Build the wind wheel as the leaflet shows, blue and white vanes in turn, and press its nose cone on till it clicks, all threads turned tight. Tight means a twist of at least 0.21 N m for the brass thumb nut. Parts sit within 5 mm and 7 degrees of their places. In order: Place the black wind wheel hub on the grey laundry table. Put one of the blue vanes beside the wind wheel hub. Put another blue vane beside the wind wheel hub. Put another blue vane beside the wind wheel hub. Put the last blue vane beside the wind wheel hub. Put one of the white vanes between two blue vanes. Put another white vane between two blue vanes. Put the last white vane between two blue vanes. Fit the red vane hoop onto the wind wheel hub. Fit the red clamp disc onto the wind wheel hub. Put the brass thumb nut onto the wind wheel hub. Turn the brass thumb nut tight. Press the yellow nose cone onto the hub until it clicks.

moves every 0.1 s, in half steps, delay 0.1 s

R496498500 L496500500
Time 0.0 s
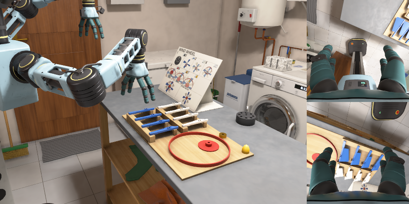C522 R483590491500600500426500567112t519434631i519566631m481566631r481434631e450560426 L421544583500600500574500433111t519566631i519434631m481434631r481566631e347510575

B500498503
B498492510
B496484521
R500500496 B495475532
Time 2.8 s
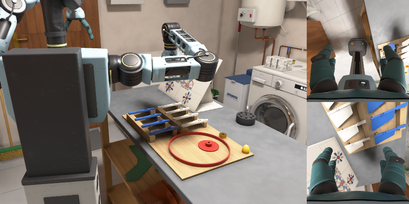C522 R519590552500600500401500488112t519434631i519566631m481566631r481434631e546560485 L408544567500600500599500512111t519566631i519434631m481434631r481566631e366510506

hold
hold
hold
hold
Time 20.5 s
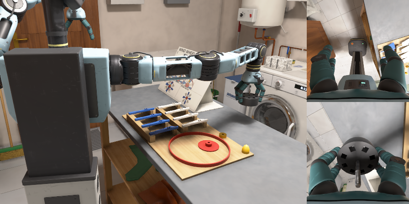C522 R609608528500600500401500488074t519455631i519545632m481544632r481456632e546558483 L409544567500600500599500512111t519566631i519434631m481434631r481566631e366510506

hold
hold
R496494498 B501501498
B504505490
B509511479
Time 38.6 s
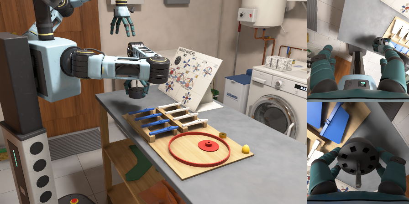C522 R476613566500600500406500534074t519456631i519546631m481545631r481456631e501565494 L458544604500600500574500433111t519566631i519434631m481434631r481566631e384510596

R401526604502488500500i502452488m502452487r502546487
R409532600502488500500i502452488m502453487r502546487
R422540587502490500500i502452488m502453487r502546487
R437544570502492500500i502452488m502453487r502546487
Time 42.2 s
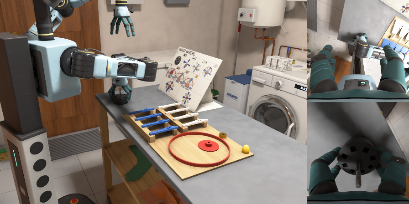C522 R453633592500600500403500524074t519456631i519546631m481546631r481456631e490574525 L458544604500600500574500433111t519566631i519434631m481434631r481566631e384510596

Ri502452488m502452487r502546487
Ri502452488m502452487r502546487
Ri502452488m502453487r502546487
Ri502452488m502453487r502546487
R498496500i502452488m502453487r502546487
Ri502452488m502453487r502546487
Ri502452488m502453487r502546487
Ri502452488m502452487r502545487
Ri502452488m502452487r502545487
Ri502452488m502452487r502545487
Ri502452488m502453487r502545487
Ri502452488m502453487r502545487
Ri502452488m502453487r502545487
R498498498t499521498i502467496m502468495r502531495
Rt500505500i500492500m500492500r500507500
Rt500498500i500502500m500501500r500498500
Rt500496500i500503500m500503500r500496500
Rt500492500i500506500m500506500r500494500
Rt500490500i500509500m500509500r500491500
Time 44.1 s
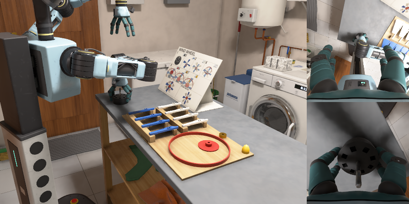C522 R453633592500600500403500524078t519454631i519548631m481548631r481454631e490574525 L458544604500600500574500433111t519566631i519434631m481434631r481566631e384510596

Rt500493500i500507500r500493500
R498500500t500498500i500502500m500503500r500496500
Rm500499500
R498502500
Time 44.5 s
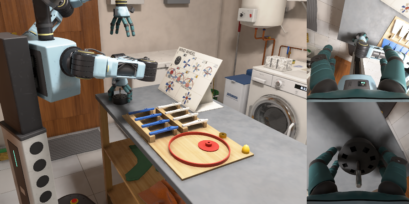C522 R453633592500600500403500524094t519445631i519555631m481556631r481446631e490574525 L458544604500600500574500433111t519566631i519434631m481434631r481566631e384510596

hold
R498496498
R498484498
R498464498
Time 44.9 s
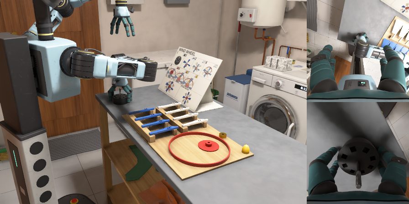C522 R453633592500600500403500524093t519446631i519554631m481554631r481446631e490574525 L458544604500600500574500433111t519566631i519434631m481434631r481566631e384510596

R498446498
R498432500
R498428500
R498440500
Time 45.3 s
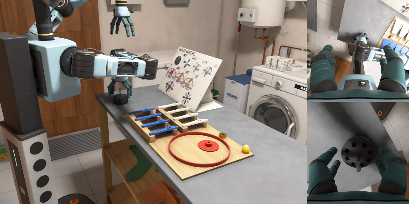C522 R453625592500600501403500524093t519446631i519554631m481554631r481446631e491571525 L458544604500600500574500433111t519566631i519434631m481434631r481566631e384510596

R498454498
R498474498
hold
hold
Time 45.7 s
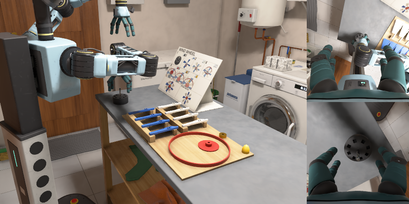C522 R453618592500600500403500524093t519446631i519554631m481554631r481446631e491568526 L458544604500600500574500433111t519566631i519434631m481434631r481566631e384510596

hold
hold
R498486500t499509501i500493500m500493500r500507500 L486504503
R498474498500498500500t499513501i500489500m500489500r500511500 L471510510
R503454486502486500500t500512500i500489500m500489500r500511500 L459514517
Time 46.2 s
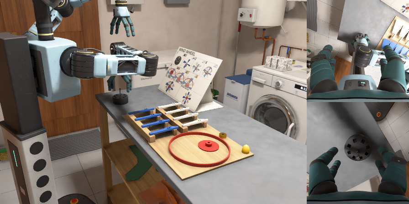C522 R453617592500600500403500524086t519450631i519552631m481551631r481449632e491568526 L457544605500600500574500433111t519566631i519434631m481434631r481566631e384510597

R503456482502482498500t500511500i500489500m500489500r500511500 L463512514
R503468484502484498500t500511500i500489500m500489500r500511500 L475506508
Rt500512500i500489500m500489500r500511500
Rt500512500i500489500m500489500r500511500
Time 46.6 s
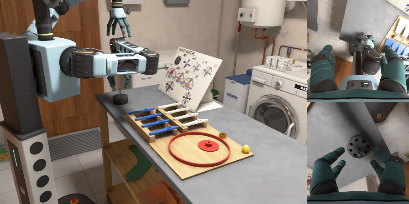C522 R453611590500600502401500517058t518464632i519539632m481538631r481462632e492565524 L452546607500600500574500433111t519566631i519434631m481434631r481566631e378507600

Rt500511500i500488500m500488500r500512500
Rt500506500i500489500m500489500r500511500
Rt500504500i500494500m500494500r500506500
Rt500502499i500497499m500498499r500503499
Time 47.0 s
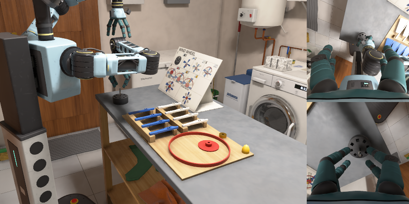C522 R454611590500600502401500516034t518476631i519526632m481526632r481474632e493565524 L453546607500600500574500433111t519566631i519434631m481434631r481566631e378507600

Rt500501499i500498499m500498499r500502499
L496500498
Rt500499500r500501500 L494498496
Ri500499500m500499500
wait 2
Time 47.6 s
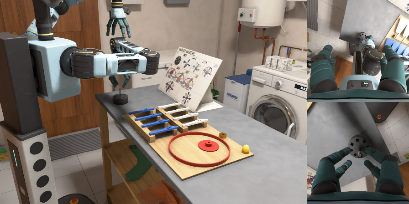C522 R454611590501600502401500516031t518477631i519524631m481524631r481477631e493565524 L452546607500600500574500433111t519566631i519434631m481434631r481566631e377507600

hold
L498500500
hold
L498494500
L498486502
L495472508
L489456515500498500500
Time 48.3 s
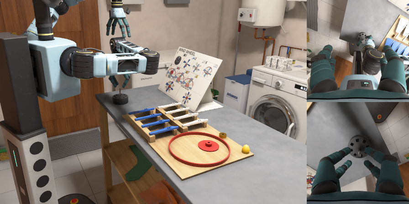C522 R454611590501600502401500516030t518477631i519523631m481523631r481477631e493565524 L452545607500600500574500433111t519566631i519434631m481434631r481566631e377507600

R498498498 L472448530500496500500
R498496498 L449446545500492500500
R498488498500498500500 L420456563500488500500e440482524
R498476496502496500500 L391470577500482500500e410478534
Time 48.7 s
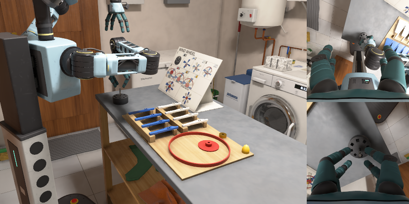C522 R454611590500600502401500516030t518477631i519523631m481523631r481477631e493565524 L449539611500600500575500434111t519566631i519434631m481434631r481566631e377507600

R503468484504482500500 L370490586500480500500e387484547
R510464463508458501500 L360506585500478500500e374502560
R526466442514426503500 L356526579500476502500e368518563
R545476425520396505500 L359546569500474502500e365536567
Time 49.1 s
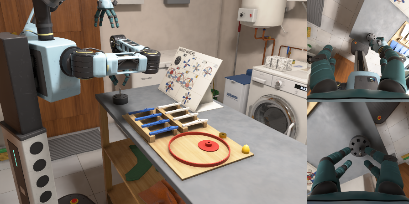C522 R454608589500600503401500511030t518477631i519523631m481523631r481477631e494563522 L435535622501600500581499441111t519566631i519434631m481434631r481566631e360504607

R562484416523372510500 L362568557500474502500e365556569
R574490411525360514500 L367586547502474502500e365572565
R577492401523354518500 L367598541502474502500e368592559
R574494387519352521500 L367604539500472502500e373602548
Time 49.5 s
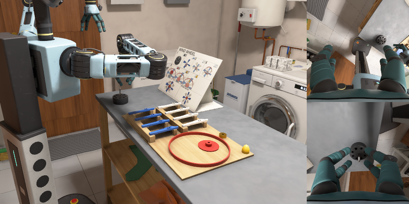C522 R462604576490599512414498450030t518477631i519523631m481523631r481477631e500564502 L411544634501600500589499454111t519566631i519434631m481434631r481566631e338511617

R561494368514352525500 L367606539500472502500e377618538
R544494349508352529500 L367608537500472502500e386626527
R527498341504358530500 L367608537500474502500e391640515
R512504346498368528500 L367608537500474502500e396642497
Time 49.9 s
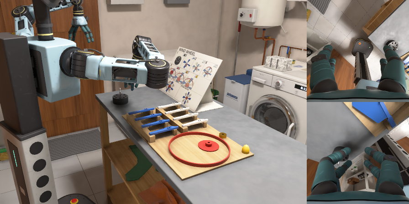C522 R472603558471595506475498403030t518477631i519523631m481523631r481477631e501566481 L390560640501600500594499467111t519566631i519434631m481434631r481566631e318528624

R502518372494392524500 L373604536500474502500
R498534408493422516500 L384596532500476502500
R498546444493452510500 L404580526500480502500
R500548470 L429560519502484502500
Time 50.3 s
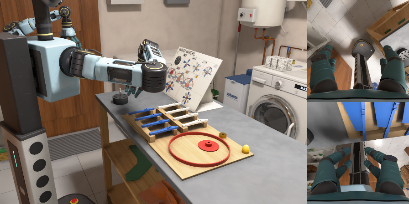C522 R473605536462591484536498407030t518477631i519523631m481523631r481477631e498565470 L371576646501600500598499480111t519566631i519434631m481434631r481566631e303549623

R501540486 L453538511
L474520504502494504500
hold
hold
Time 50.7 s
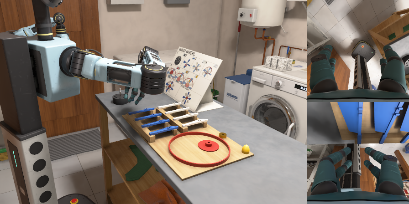C522 R473611533462590478546497411030t518477631i519523631m481523631r481477631e498567469 L362584649501600500599499487111t519566631i519434631m481434631r481566631e297559619

hold
L498500498500500500500
R498500498
hold
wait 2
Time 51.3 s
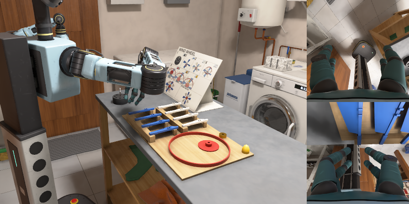C522 R473612533462590478546497411030t518477631i519523631m481523631r481477631e498567469 L361585649500600500599500488111t519566631i519434631m481434631r481566631e297560619

L500498498
R500500498
hold
L500498498
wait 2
R498508494t500504500i500496500m500496500r500505500
R499516490500502500500
R497534488t500504500i500496500m500496500r500505500
R497548488t500504500i500496500m500496500r500505500
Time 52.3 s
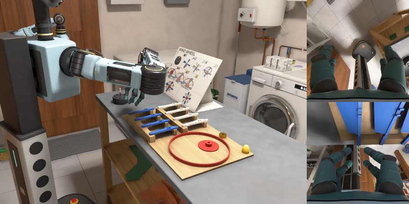C522 R473613532462590478545497411025t518479631i519521631m481521631r481480631e497567468 L361584649500600500599500488111t519566631i519434631m481434631r481566631e298559619

R499556490502502500500t500504500i500496500m500496500r500505500 L500500498
R498556494t500504500i500496500m500496500r500505500
R500544496t500504500i500496500m500496500r500505500
R500530496t500504500i500496500m500496500r500505500
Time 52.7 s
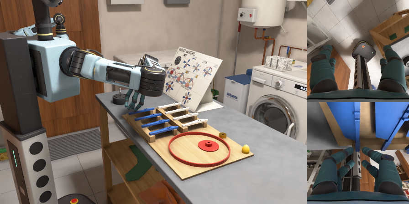C522 R473621531461590478544498410017t518484631i519517631m481516631r481485631e497569466 L361585649500600500599500488111t519566631i519434631m481434631r481566631e298559619

R498516498t500504500i500496500m500496500r500505500
Rt500504500i500496500m500496500r500505500
Rt500499500i500501500m500496500r500505500
Ri500501500m500496500r500505500
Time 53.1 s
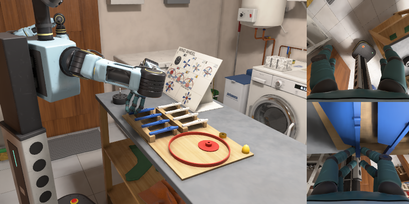C522 R473625531461590479544498410010t518488631i519513631m481512631r481490631e496570466 L361585649500600500599500488111t519566631i519434631m481434631r481566631e298559619

Rt500501500i500499500m500501500r500501500
R500500498t500512495i500482493m500486493r500515492
Rt500522489i500468482m500472482r500528481
Rt500528483i500461471m500464472r500535470
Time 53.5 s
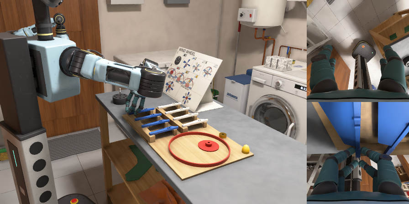C522 R473625531462590479544498410008t518488631i519513631m481509630r481495630e496570466 L361585649500600500599500488111t519566631i519434631m481434631r481566631e298559619

Rm500466474r500533472
Rt500526484
Ri500462472
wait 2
R500496498
R500490498
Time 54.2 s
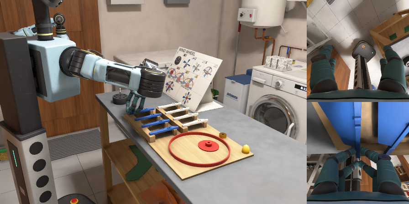C522 R473625531461590479544498410005t518490630i519511630m481507629r481497629e496570466 L361585649500600500599500488111t519566631i519434631m481434631r481566631e298559619

R500476498
R500460498
R498440500
R498424504500506498500
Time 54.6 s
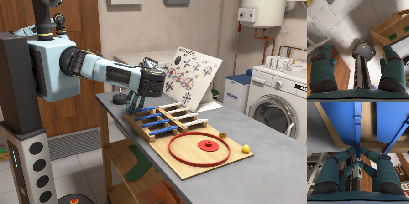C522 R473622531462590479544498410005t518490630i519511630m481507629r481497629e496569466 L361585649500600500599500488111t519566631i519434631m481434631r481566631e298559619

R492416524500524498500
R489418547502550494500
R482436585503584492500
R476456617503612488500e515490547
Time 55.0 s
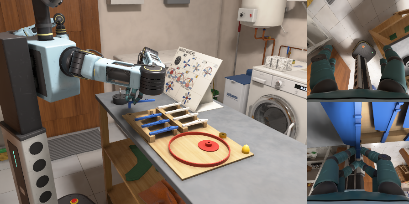C522 R472610534461591483535498406005t518490630i519511631m481507629r481497629e497567467 L361585649500600500599500488111t519566631i519434631m481434631r481566631e298559619

R471474642501634486500e518500565
R466486656501646486500e519500583
R455492657499650486500
R444496651497652486500
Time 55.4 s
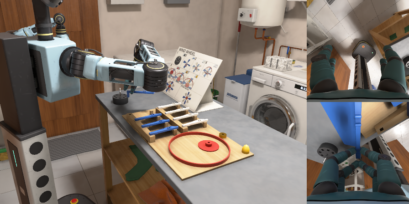C522 R469605554466594507472497404005t518490630i519511631m481507629r481497629e500566476 L361585649500600500599500488111t519566631i519434631m481434631r481566631e298559619

R431498630495650488500
R425502607493644489500t500525485i500462471
R431514578495622492500
R443528550496594494500
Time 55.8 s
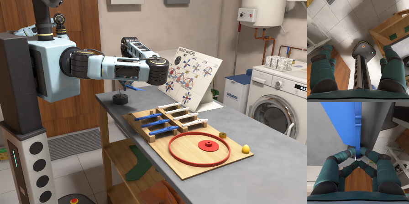C522 R461605576486597522412498453005t518490630i519511630m481507629r481497629e501566496 L361585649500600500599500488111t519566631i519434631m481434631r481566631e298559619

R462544528498560496500
R481552511
R492546501500514500500
R498532498
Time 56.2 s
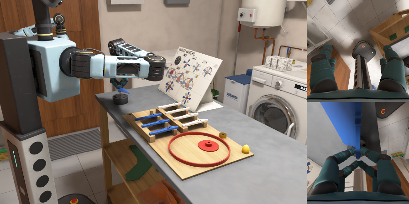C522 R454610583499597523400501492005t518490630i519511630m481507629r481497629e499568509 L361585649500600500599500488111t519566631i519434631m481434631r481566631e298559619

hold
R498508498
hold
hold
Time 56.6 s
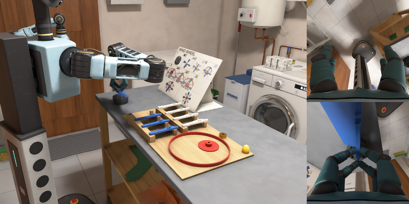C522 R453615583499597523400500494005t518490630i519511630m481507629r481497629e499569509 L361585649500600500599500488111t519566631i519434631m481434631r481566631e298559619

hold
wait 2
R502504498500500504500
R504510498499500508500
R504514498499500508500
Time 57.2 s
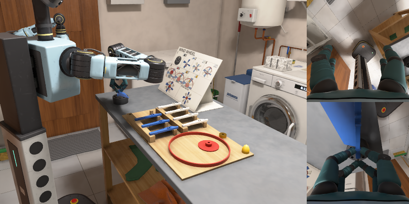C522 R453615583498597523400499494005t518490630i519511630m481507629r481497629e498570509 L361585649500600500599500488111t519566631i519434631m481434631r481566631e298559619

R502514498500500506500
R502514498
R500514498502500502500
R500514498504500502500
